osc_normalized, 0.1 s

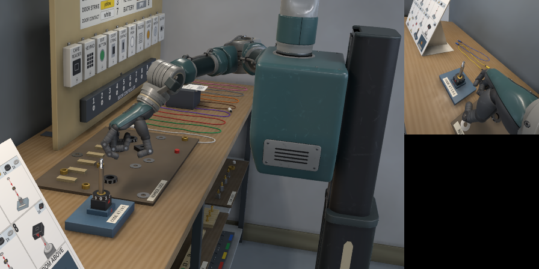R 403 -71 118, -16 28 -95, 84 54 3, 27, tips 16 18 107, 16 76 107, 6 44 74, -10 40 66, -21 39 60. Base. Camera 16 1088 605, 17 -93 -32, -98 -21 6

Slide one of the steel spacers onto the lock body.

[-0.028, -0.072, -0.099, -0.021, -0.017, 0.090, 0.44, 0.000, 0.000, 0.000, 0.000, 0.000, 0.000, 0.000, 0.000, 0.000, 0.000, 0.000, 0.000, 0.000, 0.000, 0.000, 0.000, 0.000, 0.000]
